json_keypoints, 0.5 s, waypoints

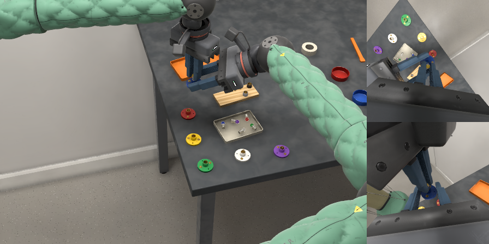R 841 -54 156, -33 83 -45, 93 37 0, 38. L 839 -52 179, 0 0 -100, 20 98 0, 10. Camera -11 -457 1019, 61 31 -73, 45 -89 0
{"right": {"points": [880.5, -153.9, 210.4, 813.6, -65.2, 156.4, 867.9, -43.6, 156.2]}, "left": {"points": [839.5, -52.3, 299.5, 841.9, -37.3, 179.5, 836.0, -66.7, 179.5]}}

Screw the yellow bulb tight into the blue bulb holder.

{"right": {"points": [880.0, -152.9, 210.9, 830.8, -57.2, 156.8, 849.4, -49.8, 156.7]}, "left": {"points": [838.7, -51.9, 299.9, 852.8, -48.1, 179.9, 824.5, -56.1, 180.0]}}
